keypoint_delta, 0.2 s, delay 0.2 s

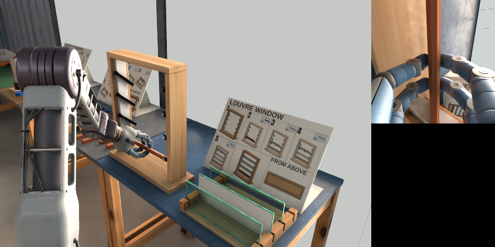R -159 576 1039, 54 64 55, 44 -77 46, 7, tips 19 -10 147, 18 13 146, -18 13 146, -18 -10 146. Camera 676, 0 41 91, 100 0 0

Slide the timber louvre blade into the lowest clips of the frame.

R502501501498503497502496501t500499500i500501500m500501500r500498500
